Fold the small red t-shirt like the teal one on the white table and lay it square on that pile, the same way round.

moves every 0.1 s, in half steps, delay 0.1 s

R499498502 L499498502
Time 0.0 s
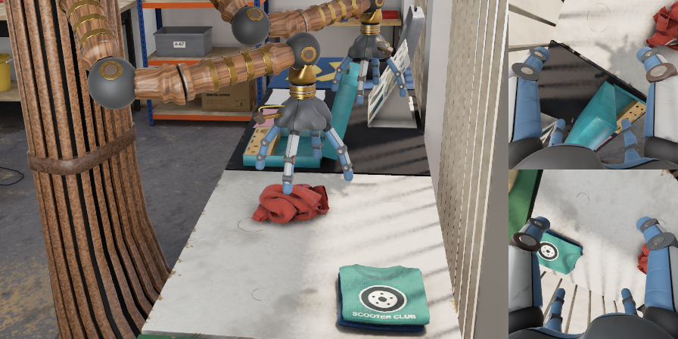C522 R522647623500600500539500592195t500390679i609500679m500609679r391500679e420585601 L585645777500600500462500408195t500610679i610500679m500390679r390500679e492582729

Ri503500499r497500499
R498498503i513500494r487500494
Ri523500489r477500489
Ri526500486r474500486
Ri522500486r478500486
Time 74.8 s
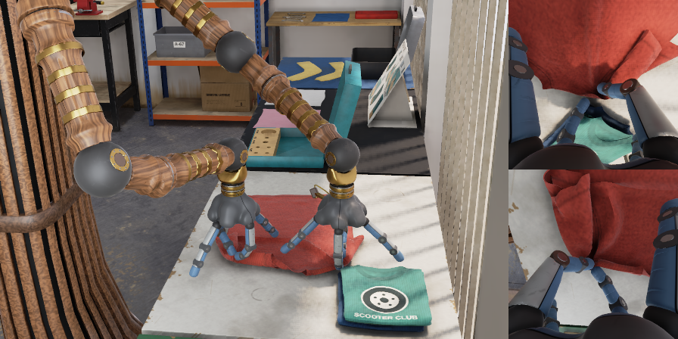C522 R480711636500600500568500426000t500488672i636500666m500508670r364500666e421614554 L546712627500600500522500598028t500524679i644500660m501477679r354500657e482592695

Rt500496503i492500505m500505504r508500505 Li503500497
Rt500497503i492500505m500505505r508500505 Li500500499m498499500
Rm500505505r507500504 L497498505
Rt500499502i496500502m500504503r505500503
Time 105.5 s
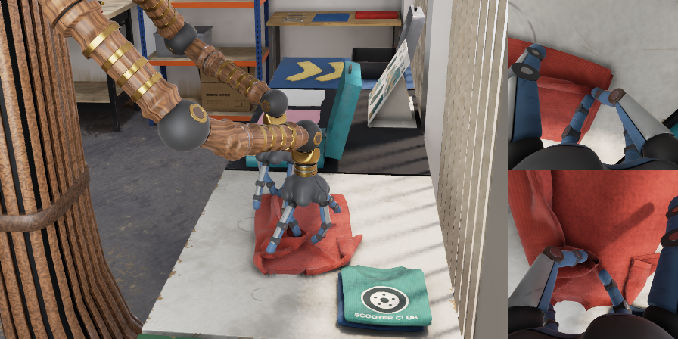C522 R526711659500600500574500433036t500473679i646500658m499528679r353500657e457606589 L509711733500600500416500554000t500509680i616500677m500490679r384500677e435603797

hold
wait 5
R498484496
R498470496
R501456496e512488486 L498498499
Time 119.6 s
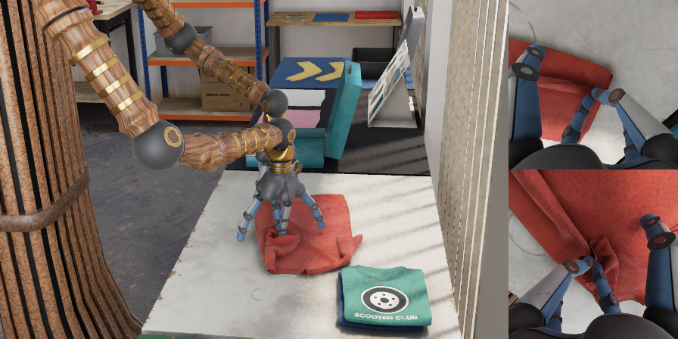C522 R510710666500600500527500404000t500490682i615500677m500507683r385500677e442617589 L509711733500600500416500554000t500509680i616500677m500490679r384500677e435603796

hold
R498498499t500534475i503500499m500451462r497500499
R500498500t500515487i515500492m500475482r486500492
Rt500493495i524500486m500506494r479500487
R501500498t500483500i522500486m500515496r475500484
R501500498t500483499i516500489m500524497r481500487
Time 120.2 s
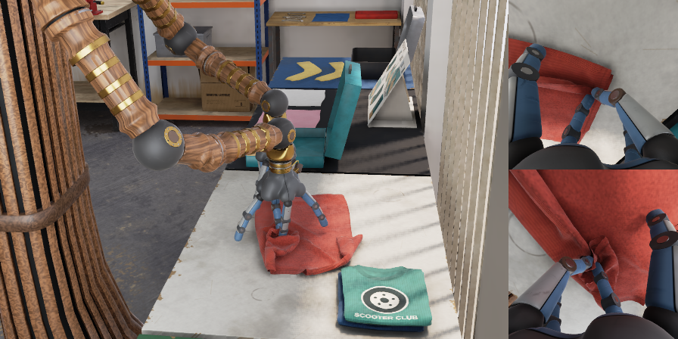C522 R510710666500600500527500404001t500487678i633500668m500508679r370500669e443617590 L509711733500600500416500554000t500509680i616500677m500490679r384500677e435603796

Rt500488501i510500492m500521501r489500491
R500498500t500498499m500509501
Rm500501501r497500497
Rt500507497i501500499m500491496r497500498
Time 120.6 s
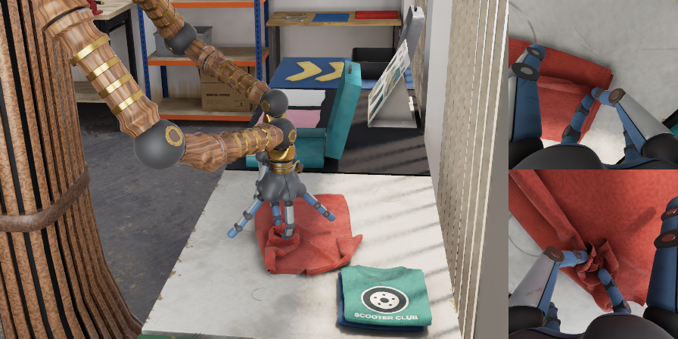C522 R511710666500600500527500404036t500473679i645500659m500528678r358500661e443616590 L509711733500600500416500554000t500509680i616500677m500490679r384500677e435603796

Rt500515492i497500503m500479489r500500499
Rt500521489i492500506m500471483r505500504
Rt500514493i490500508m500481489r508500506
Rt500505498m500493497r508500506
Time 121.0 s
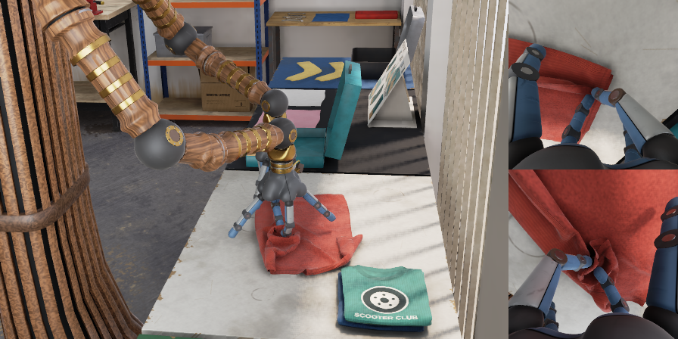C522 R511710666500600500527500404000t500489671i639500663m500508668r360500662e443616590 L509711733500600500416500554000t500509680i616500677m500490679r384500677e435603796

Rt500499502i492500506m500500502r508500506
Rt500496504i492500505m500506505r508500505
R498488499i492500505m500507506r508500505
R498474496t500498503m500506505r508500505e510492492
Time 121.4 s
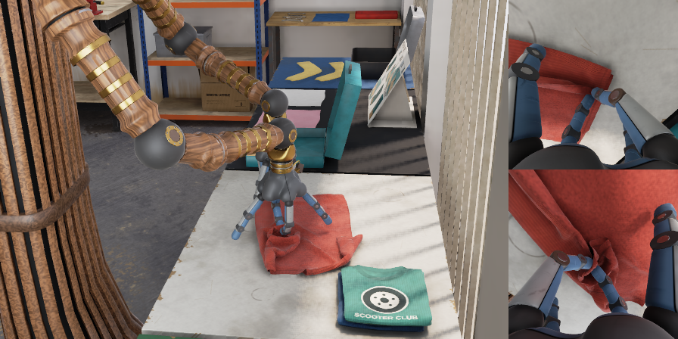C522 R511710666500600500527500404005t500486674i629500670m500510672r370500669e443616590 L509711733500600500416500554000t500509680i616500677m500490679r384500677e435603796

R497458493i496500502m500503503r507500504
R497444493t500493502i519500486m500510504r483500487
R494444484500494500500t500490502m500511504r484500489
R493466481m500510503r484500489
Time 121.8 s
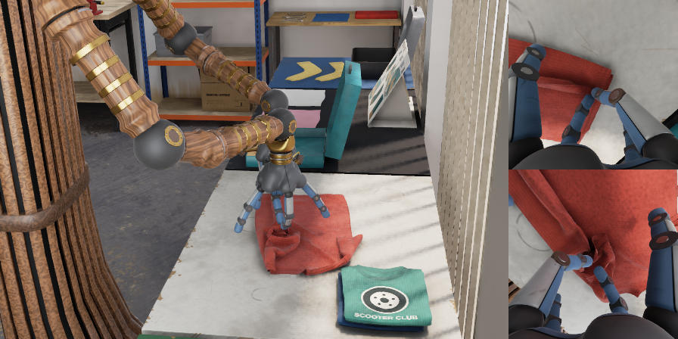C522 R511700665500600501527500404017t500481677i635500667m500518677r368500668e443616585 L509711733500600500416500554000t500509680i616500677m500490679r384500677e435603796

R495488489499496502500r491500493
R497498498
hold
hold
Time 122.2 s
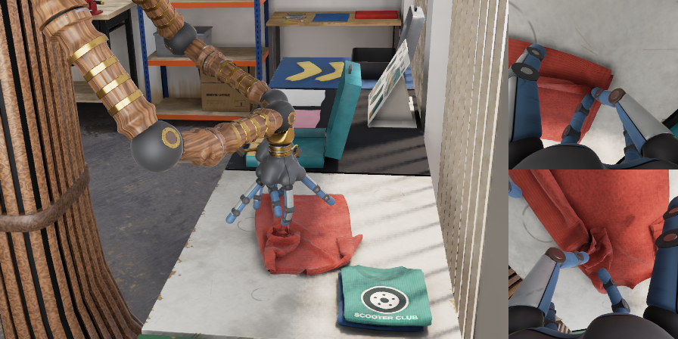C522 R510698663500600500530500405031t500475679i645500658m500526679r355500659e443615585 L509711733500600500416500554000t500509680i616500677m500490679r384500677e435603796

Rr499500499
R497498498501500498500
R497496491501496498500t500501500m500499499
R496494478500490500500
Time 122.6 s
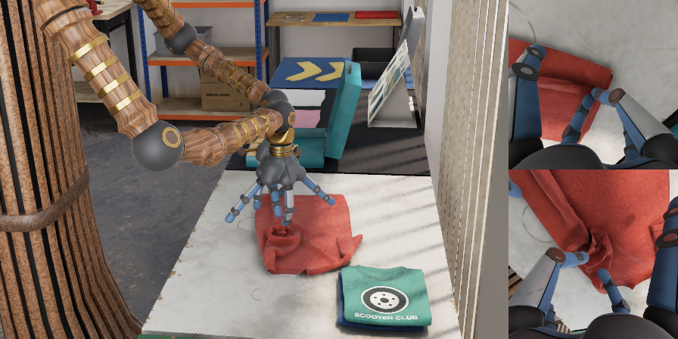C522 R510698663500600500530500405032t500475679i645500658m500526679r354500657e442616584 L509711733500600500416500554000t500509680i616500677m500490679r384500677e435603796

R494492462500484500500m500499500
R491490448500476500500
R491488438500470500500e493488449
R490488436499470502500e495484446
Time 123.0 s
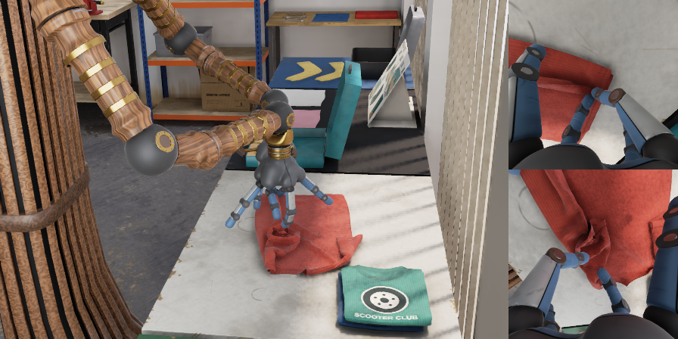C522 R509696655501600500544500410030t500476679i646500658m500525679r354500657e439615575 L509711733500600500416500554000t500509680i616500677m500490679r384500677e435603796

R490490443499474502500e497484454
R493492457499480502500
R496494473499486502500
hold
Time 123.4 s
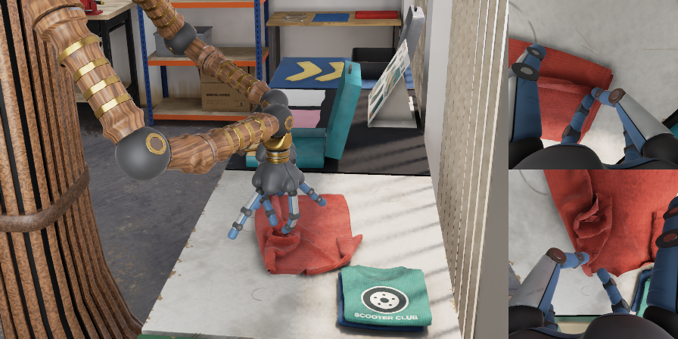C522 R508694644500600500560500420030t500476679i646500658m500525679r354500657e438612567 L509711732500600500416500554000t500509680i616500677m500490679r384500677e435603796

R498498496500500500500
hold
hold
R498508499500498500500
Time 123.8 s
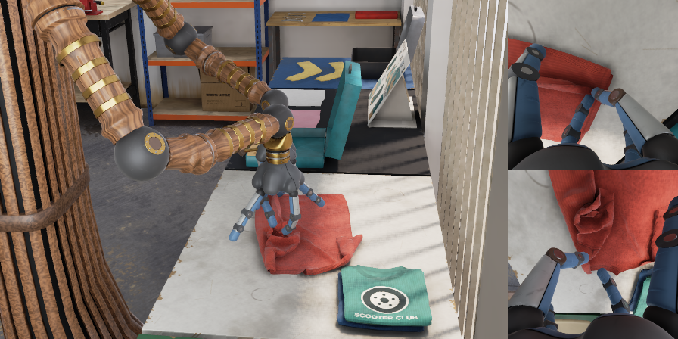C522 R508694643500600500561500421030t500476679i646500658m500525679r354500657e438612567 L509711733500600500416500554000t500509680i616500677m500490679r384500677e435603796

R498520496500496500500
R499532494500494500500
R499538494500494500500
R499544494500494500500
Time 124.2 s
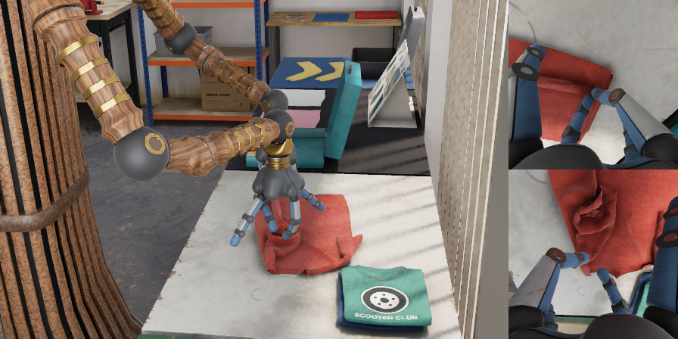C522 R508700642500600500563500423030t500476679i646500658m500525679r354500657e437613568 L509711733500600500416500554000t500509680i616500677m500490679r384500677e435603796

R497542493501492498500e504500505
R496534495501494498500
R498524496500496500500
R497522498
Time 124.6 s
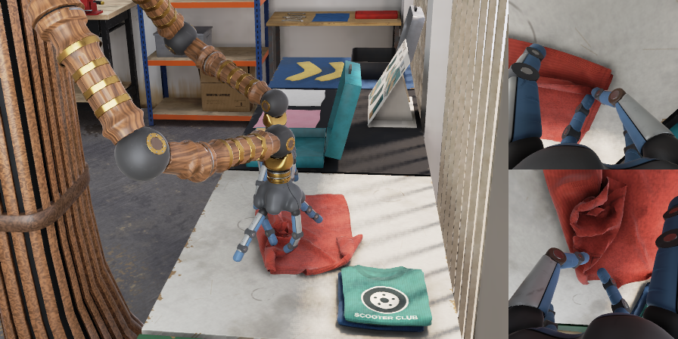C522 R508708642500600500567500426030t500476679i646500658m500525679r354500657e438613569 L509711733500600500416500554000t500509680i616500677m500490679r384500677e435603796

R499520497
R498516499501500498500
R498510499
R498506499
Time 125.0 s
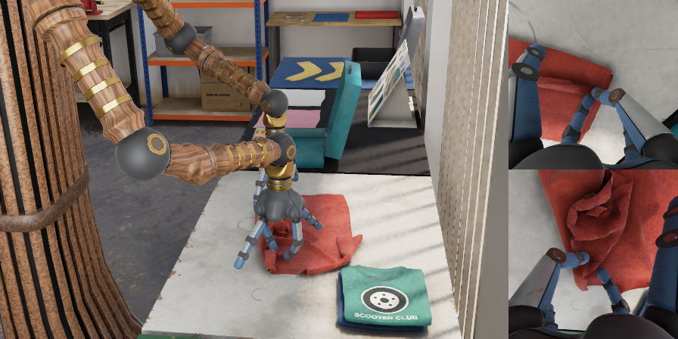C522 R508712642500600500568500426029t500476679i646500658m500525679r354500657e437614571 L509711733500600500416500554000t500509680i616500677m500490679r384500677e435603796

R498502499
hold
R497500498t500499501
hold
hold
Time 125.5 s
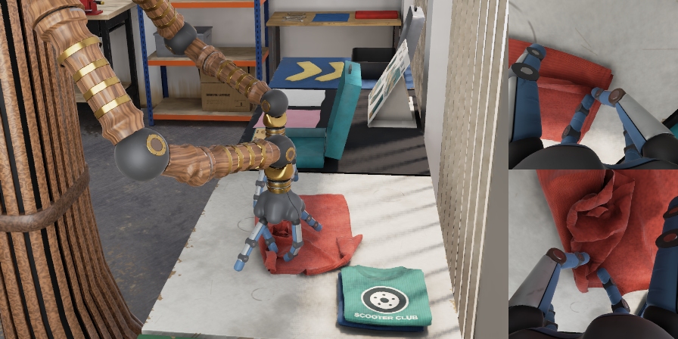C522 R508713642500600500568500426029t500476679i646500658m500525679r354500657e437614571 L509711733500600500416500554000t500509680i616500677m500490679r384500677e435603796

Rt500502501m500497500
Rt500505500m500495500
Rt500505500m500495500
R499500497t500506500m500494500
Rt500505500m500494500
Rt500505500m500494500
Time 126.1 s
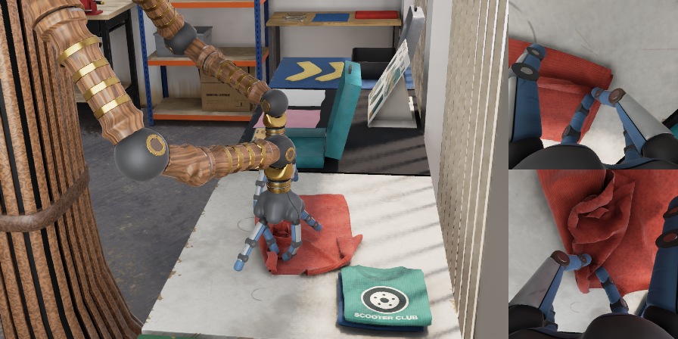C522 R508713642500600500568500426017t500483679i646500658m500519679r354500657e437614571 L509711733500600500416500554000t500509680i616500677m500490679r384500677e435603796

Rt500505500m500494500
Rt500505500m500494500
Rt500505500m500494500
Rt500505500m500493499
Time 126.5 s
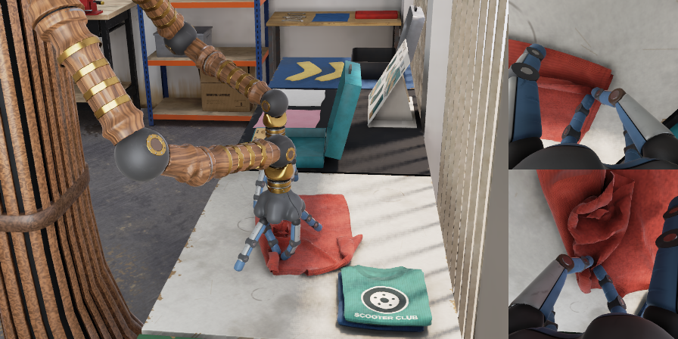C522 R508713642500600500568500426004t500489679i646500658m500513680r354500657e437614571 L509711733500600500416500554000t500509680i616500677m500490679r384500677e435603796

Rt500505500m500492501
Rt500506499m500492500
Rt500504498m500491498
Rt500517490i498500501m500475486r504500503
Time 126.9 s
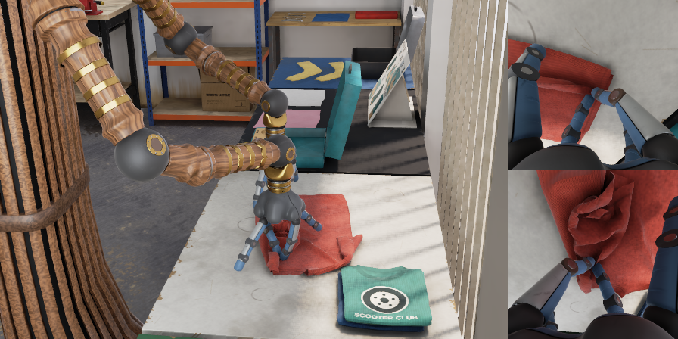C522 R508713642500600500568500426000t500490681i646500658m500510683r354500657e437614571 L509711733500600500416500554000t500509680i616500677m500490679r384500677e435603796

Rt500528481i495500504m500458471r507500506
Rt500537473i491500507m500447457r508500506
Ri492500506r508500506
Ri495500504m500448457r508500506
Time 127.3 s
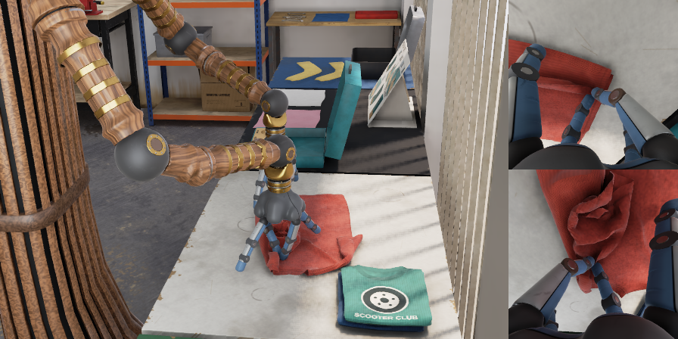C522 R509713641500600500568500426000t500490681i635500667m500508683r361500663e437614571 L509711733500600500416500554000t500509680i616500677m500490679r384500677e435603796

Ri498500501r508500505
Rr508500505
Ri499500500r508500505
Rr508500505
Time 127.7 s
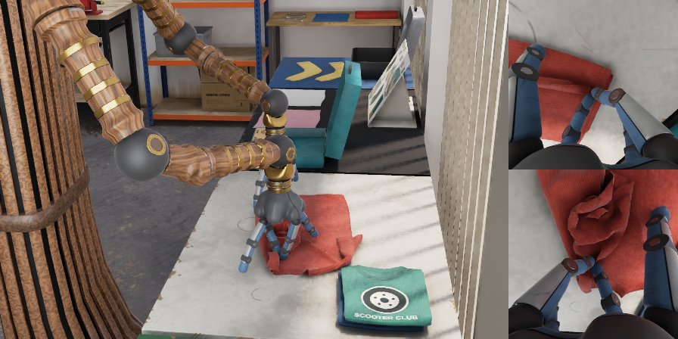C522 R509713641500600500568500426000t500490681i626500673m500508683r370500669e437614571 L509711733500600500416500554000t500509680i616500677m500490679r384500677e435603796

Rr508500504
Rr508500504
Rr507500504
hold
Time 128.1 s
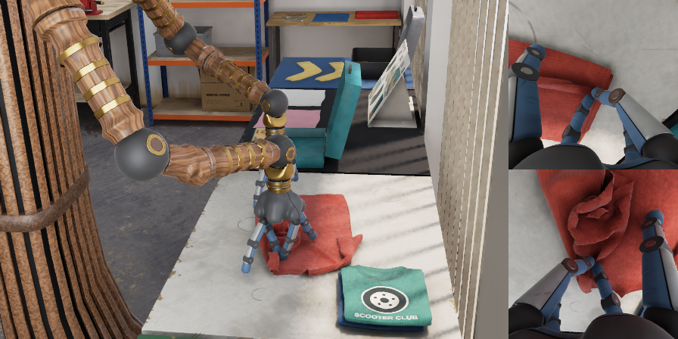C522 R509713641500600500568500426000t500490681i623500675m500508683r380500674e437614571 L509711733500600500416500554000t500509680i616500677m500490679r384500677e435603796

Rr504500502
hold
hold
hold
R495496497
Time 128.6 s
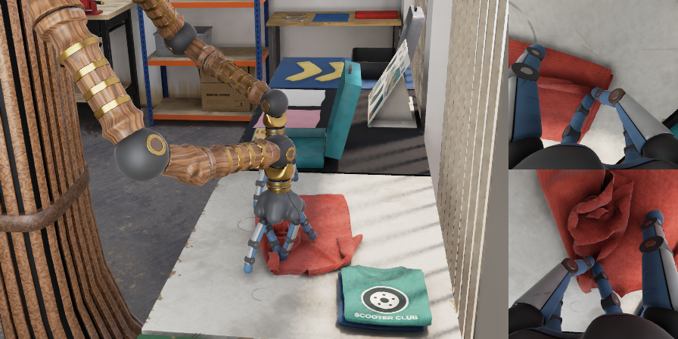C522 R509713641500600500568500426000t500490681i623500675m500508683r385500677e437614571 L509711733500600500416500554000t500509680i616500677m500490679r384500677e435603796

R492492494
R488486492
R486478488
R486476488e498494482
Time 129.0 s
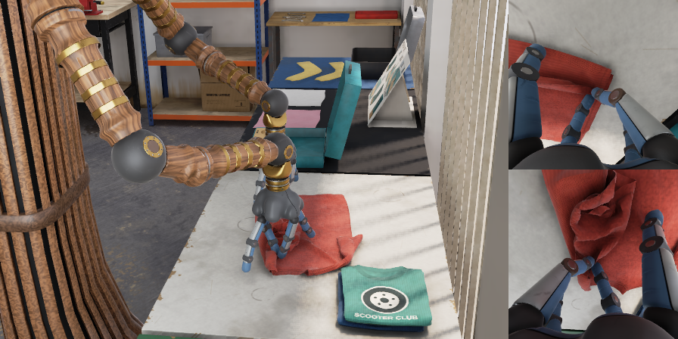C522 R507710640500600500568500426000t500490681i623500675m500508683r385500677e435615568 L509711733500600500416500554000t500509680i616500677m500490679r384500677e435603796

R486478488
R483484486500506500500
R480490484500512500500
R477496484499516502500
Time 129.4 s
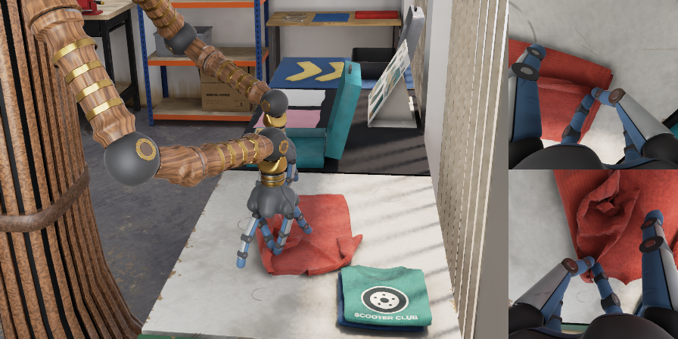C522 R504707637501600500564500423000t500490681i623500675m500508683r385500677e431615564 L509711733500600500416500554000t500509680i616500677m500490679r384500677e435603797

R477498484499518502500
R476498482500518500500
R476498482500518500500
R478500483500520500500
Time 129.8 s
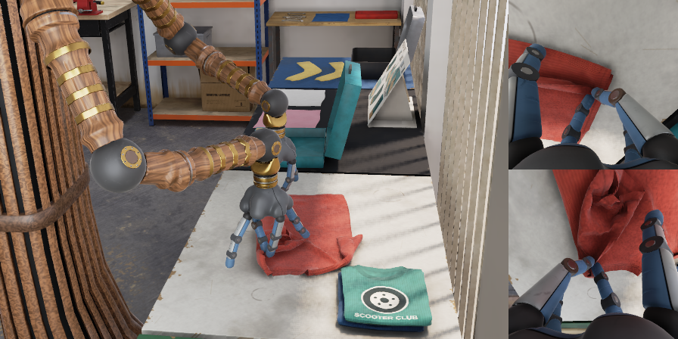C522 R499706634500600500553500415000t500490681i623500675m500508683r385500677e424617563 L509711733500600500416500554000t500509680i616500677m500490679r384500677e435603797

R480502484500518500500
R489510488500516500500e489504502
R498520492499514502500
R502520494499512502500
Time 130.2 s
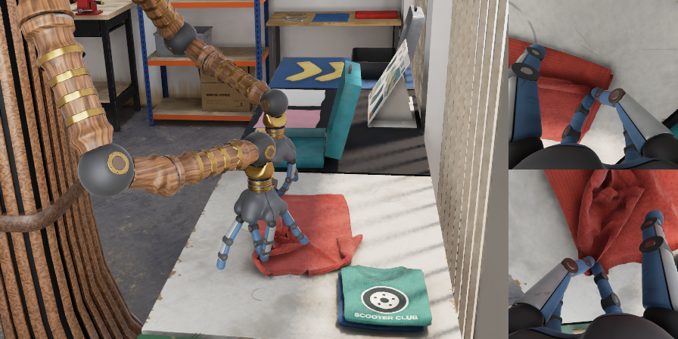C522 R497709631500600500542500409000t500490681i623500675m500508683r385500677e420619563 L509711732500600500416500554000t500509680i616500677m500490679r384500677e435603796

R501514496500508500500
hold
hold
R498498499
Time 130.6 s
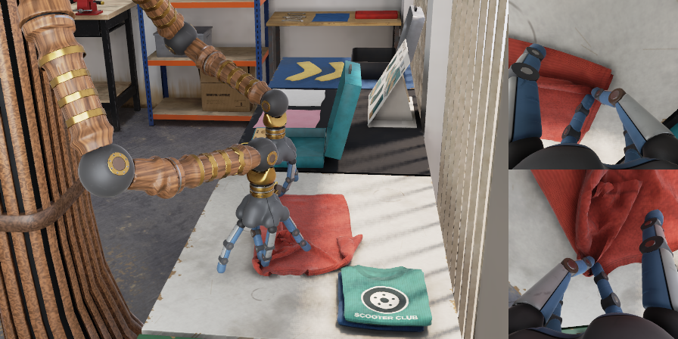C522 R497711631500600500539500408000t500490681i623500675m500508683r385500677e420620564 L509711733500600500416500554000t500509680i616500677m500490679r384500677e435603796

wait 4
Rt500532476i503500498m500453462r497500499 Lt500471478i503500499m500540467r497500498
R498500499t500515487i513500491m500479484r486500493 L499500497t500489489i514500492m500520484r486500492
Rt500490499i521500485m500506494r480500489 L501500498t500510498i517500490m500493497r476500485
R498500499t500485499i519500486m500521499r478500487 Lt500517499i521500487m500482500r479500487
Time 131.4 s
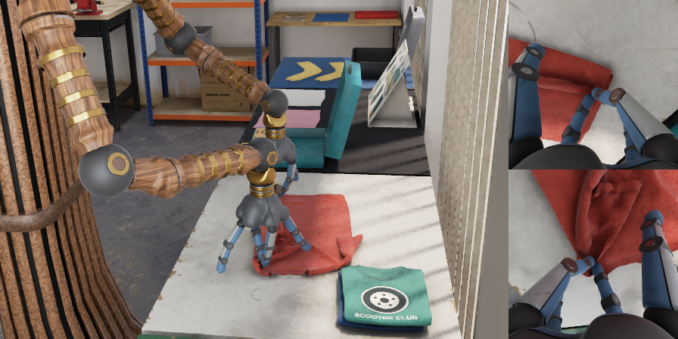C522 R498711631500600500539500408000t500489680i625500673m500508682r377500674e420620564 L509711732500600500416500554000t500510679i623500674m500491678r377500673e436603796

Rt500484500m500521498r482500487 L500500500t500519501i520500486m500479502r485500490
R498500499i506500495m500517501r488500490 Lt500512501i513500490m500484503r491500493
Rt500498500i506500495m500505500r493500494 L499500497t500503501m500494502r493500495
R499502497m500499500 Lm500500501
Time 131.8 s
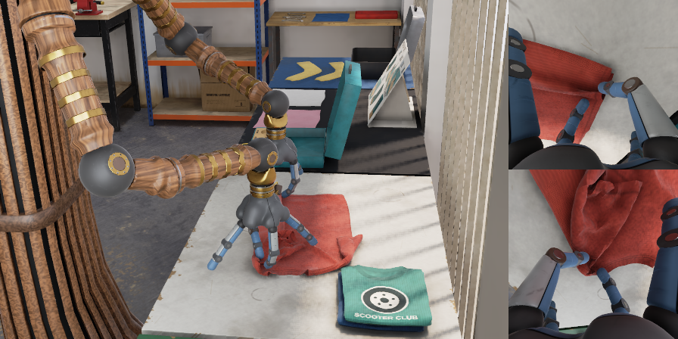C522 R498711631500600500539500408033t500474679i643500661m500527679r356500659e420620565 L510711732500600500416500554036t500528678i644500659m500472678r357500660e436603796

L501498498
Li501500499
L498500499
L498500499
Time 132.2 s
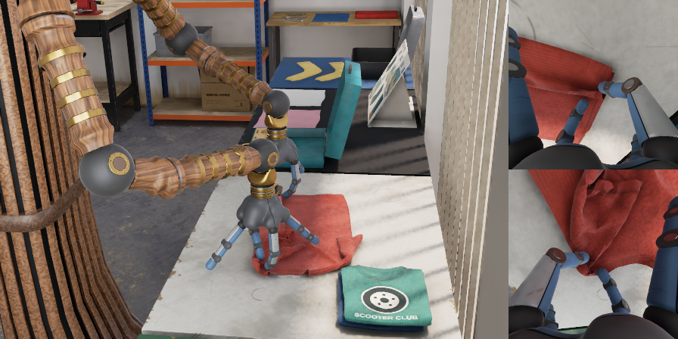C522 R498711631500600500539500408031t500475679i646500658m500525679r354500657e420620565 L510712732500600500416500554034t500527679i646500658m500473679r354500658e436603796

hold
hold
hold
R498484499 L498482499
R500466500 L498464499
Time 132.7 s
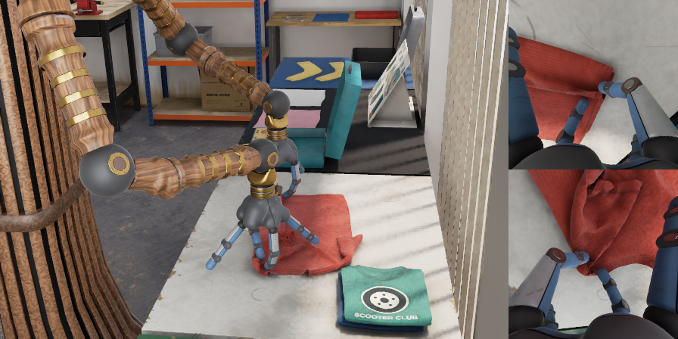C522 R498711631500600500539500408030t500475679i646500658m500525679r354500657e420620564 L510711732500600500416500554034t500527679i646500657m500473679r354500658e436603796

R500448500 L500446500
R503438499e513490487 L505438496500498500500
R523448501500496500500e533484491 L523448494500490500500
R544466506500490500500e552480501 L544466491500480500500
